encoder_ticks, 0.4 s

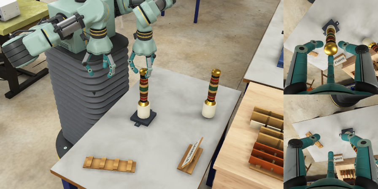R joints 112 49 -80 116 -116 135 141, 396 -236 289, 0 0 -100, 50 87 0, 65, tips 0 -40 146, 35 20 147, -35 20 147. L joints 112 -3 -93 70 -106 114 127, 489 -93 258, 0 0 -100, -2 100 0, 46, tips 0 31 146, 27 -15 146, -27 -16 147. Torso joints 293. Base. Camera 1112 -852 888, -51 61 -61, 76 65 1
3317,2611,1133,3368,729,3585,3647,65,0,-40,146,35,20,147,-35,20,147,3320,2012,985,2847,847,3341,3495,46,0,31,146,27,-15,146,-27,-16,147,293,0,0,2048

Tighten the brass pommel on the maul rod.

3315,2611,1133,3370,729,3584,3649,65,0,-40,146,35,20,147,-35,20,147,3287,2011,1034,2845,771,3396,4014,46,0,31,146,26,-15,146,-26,-16,146,294,0,0,2048
